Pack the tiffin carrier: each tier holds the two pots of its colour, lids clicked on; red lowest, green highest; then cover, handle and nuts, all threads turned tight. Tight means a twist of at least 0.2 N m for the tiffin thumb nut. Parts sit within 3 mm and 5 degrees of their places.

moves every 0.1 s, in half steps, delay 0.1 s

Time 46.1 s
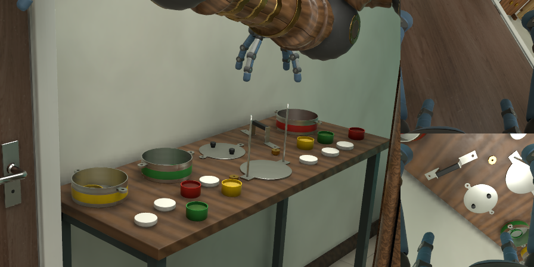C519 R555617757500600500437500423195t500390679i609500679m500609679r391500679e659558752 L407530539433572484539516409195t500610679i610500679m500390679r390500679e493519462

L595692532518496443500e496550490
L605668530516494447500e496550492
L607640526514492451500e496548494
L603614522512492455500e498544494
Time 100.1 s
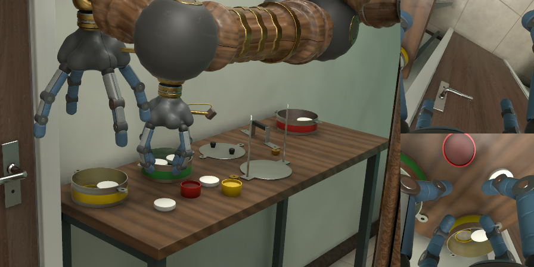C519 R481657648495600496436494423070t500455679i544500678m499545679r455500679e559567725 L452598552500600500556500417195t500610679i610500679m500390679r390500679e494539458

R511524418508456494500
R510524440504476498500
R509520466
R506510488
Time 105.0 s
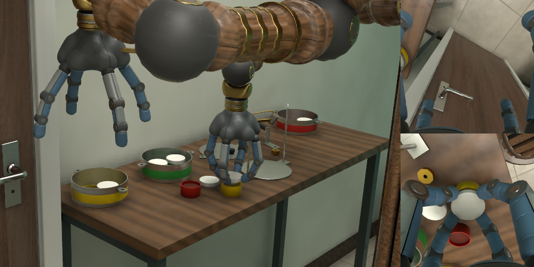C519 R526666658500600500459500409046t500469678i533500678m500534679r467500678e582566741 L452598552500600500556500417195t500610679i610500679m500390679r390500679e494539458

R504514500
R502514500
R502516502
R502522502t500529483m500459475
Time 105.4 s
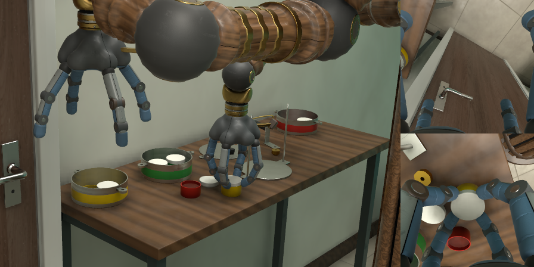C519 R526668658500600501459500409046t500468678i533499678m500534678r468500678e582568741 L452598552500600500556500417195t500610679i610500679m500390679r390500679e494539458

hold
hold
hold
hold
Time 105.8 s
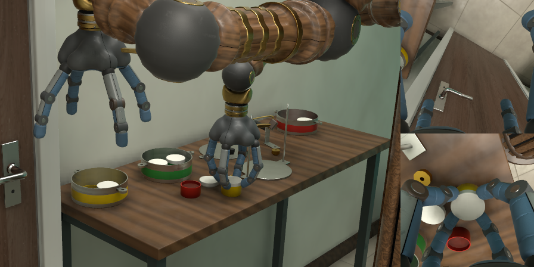C519 R526668658500600500459500409046t500468678i533500678m500534678r468500678e582569741 L452598552500600500556500417195t500610679i610500679m500390679r390500679e494539458

R504504502
R502486500
R490464498
R472444497500498502500e478460495
R440442492502490504500
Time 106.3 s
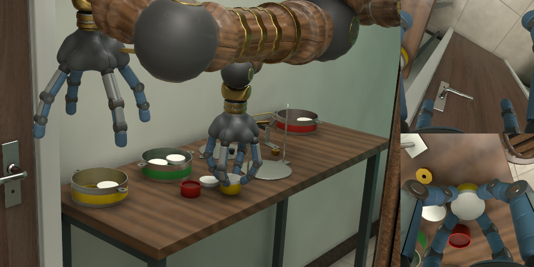C519 R525665658500600500459500409046t500469678i533500678m500534678r468500678e582567741 L452598553500600500556500417195t500610679i610500679m500390679r390500679e494539458

R405446488506484506500
R383458487508480508500
R375468485510476510500e422472447
R377474485510476510500e422476439
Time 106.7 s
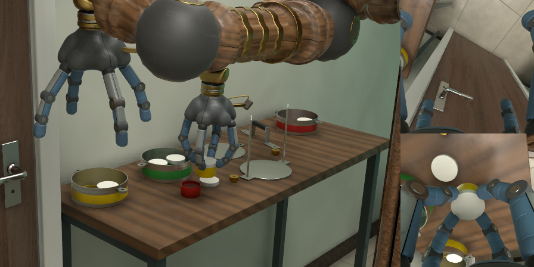C519 R505654656496600504469502405046t500469678i533500678m500534678r468500678e569559734 L452598552500600500556500417195t500610679i610500679m500390679r390500679e494539458

R377478485510474510500e428478439
R375484487512474512500
R373486487512476512500
R373490487512476510500e433496421
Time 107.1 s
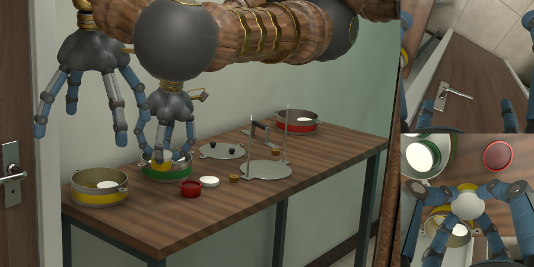C519 R476649653489599511488509401046t500469678i533500678m500534678r468500678e552554720 L452598552500600500556500417195t500610679i610500679m500390679r390500679e494539458

R375494487512478510500e437496418
R383500489508484508500e445510420
R398504490506490506500e453518422
R424504493e463514435
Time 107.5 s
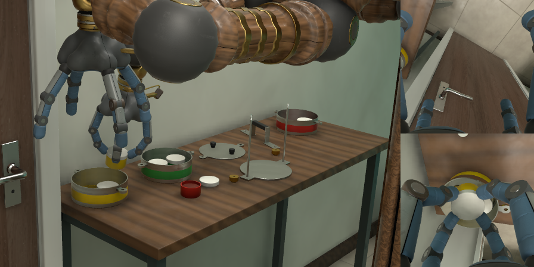C519 R448648650483597516503517401046t500469678i533500678m500534678r468500678e539554703 L452599552500600500556500417195t500610679i610500679m500390679r390500679e494539458

R456510496
R482508503
R496500502
hold
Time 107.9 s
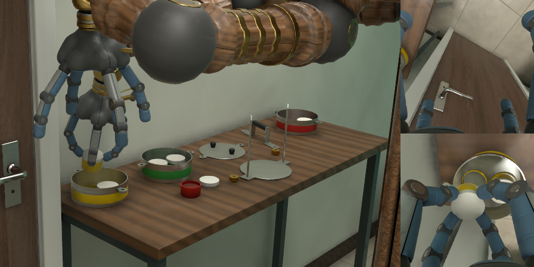C519 R436650648482597517505518402046t500469678i533500678m500534678r468500678e534556693 L452598552500600500556500417195t500610679i610500679m500390679r390500679e494539458

R504498502
R504500502500500502500
R502512500
R502530500500500502500
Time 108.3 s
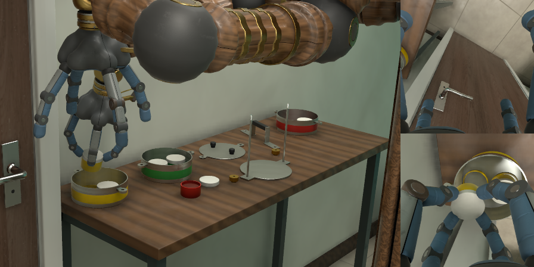C519 R435651649480597517505518402046t500469678i533500678m500534678r468500678e534557693 L452598552500600500556500417195t500610679i610500679m500390679r390500679e494539458

R502546502
R504554502e495532482
R504546502e495526482
R504532500e497522486
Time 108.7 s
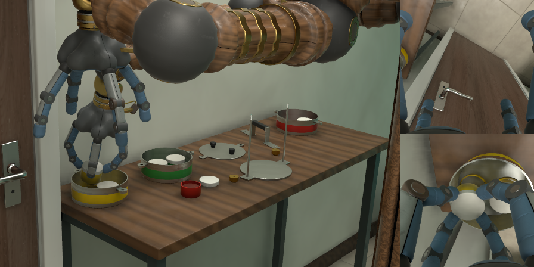C519 R435660649480596517505519402046t500469678i533500678m500534678r468500678e534562692 L452598552500600500556500417195t500610679i610500679m500390679r390500679e494539458

R504520498e498518488
R506512496t500522489i468500483m500468483r531500483e498510490
Rt500508497i488500496m500488496r511500496
Rt500499500i501500500m500501500r499500500
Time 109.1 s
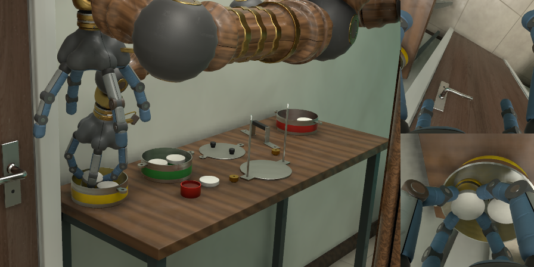C519 R435666649480596517504519402046t500468678i533500678m500534678r467500678e534565691 L452598552500600500556500417195t500610679i610500679m500390679r390500679e494539458

Rt500499500
Rt500499499i501500499m500501499r499500499
Rt500498499i501500499m500501499r499500499
Rt500496499i503500499m500503499r497500499
Ri503500500m500503500r496500500
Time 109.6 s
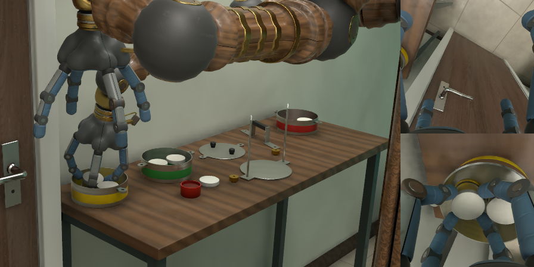C519 R436666648480596517504519402052t500465678i536499678m500537679r465500678e534565691 L452598552500600500556500417195t500610679i610500679m500390679r390500679e494539458

Rt500498500i502500500m500502500
Rr496500501
hold
Rm500499500
Rt500501500
hold
Rr497500501
hold
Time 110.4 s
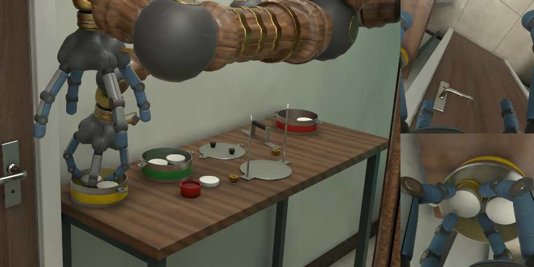C519 R436666648480596517504519402056t500463678i539499678m500538678r462500678e534565691 L452598552500600500556500417195t500610679i610500679m500390679r390500679e494539458

R502492502
R502486502t500496500i503500500m500503500r494500501
R504478500t500493501i506500501m500506501r491500502
R506472500r494500501
R512460504r498500500
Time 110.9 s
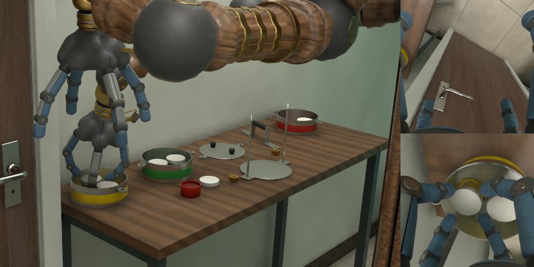C519 R436663649480596517505519402062t500459678i541499678m500541678r457500679e534564691 L452598552500600500556500417195t500610679i610500679m500390679r390500679e494539458

R528450509t500498500m500502500
R563456520498500496500e526470553
R595472530494500492500e541472574
R612484538492498490500
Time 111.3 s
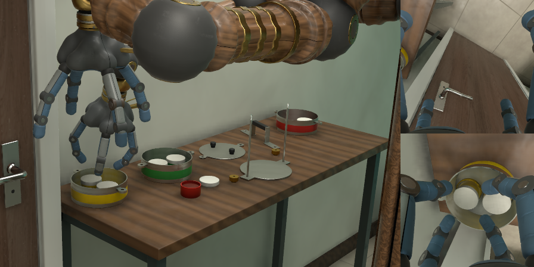C519 R443654650480597517505518402069t500456679i544499679m500544679r455500679e537558700 L452598552500600500556500417195t500610679i610500679m500390679r390500679e494539458

R618490537492498488500
R616492535492498488500e563492576
R616498535489498486500e565496569
R617502535489498484500e571504567
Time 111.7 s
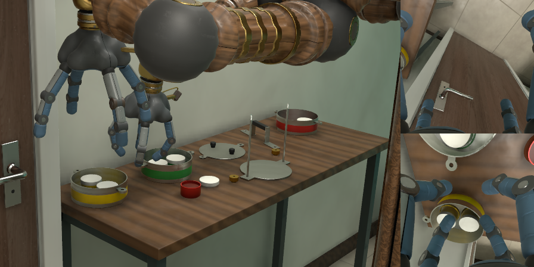C519 R467652659486598511507512401070t500455679i544499679m500545679r455500679e551554719 L452598553500600500556500417195t500610679i610500679m500390679r390500679e494539458

R618506537489498486500e573504563
R618514537489498486500e574504559
R614522536492498488500
R599530530494500490500
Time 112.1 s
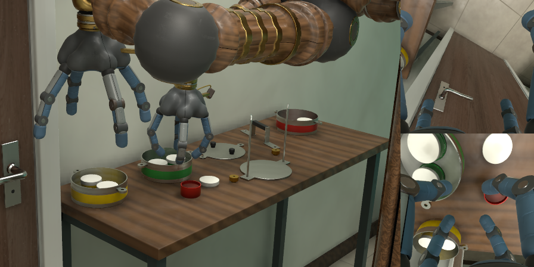C519 R493653666495600503510504401070t500455679i544499679m500545679r455500679e569554734 L452599552500600500556500417195t500610679i610500679m500390679r390500679e494540458

R583540525
R553540516498500496500
R524532507
R510518502
